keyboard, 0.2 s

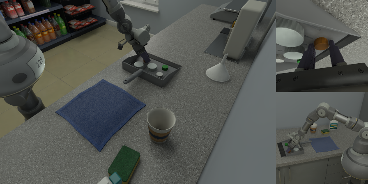R 48 505 780, 50 86 8, -14 0 99, 36. Camera 1440, 0 70 71, 100 0 0

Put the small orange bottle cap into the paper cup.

> d1 x5
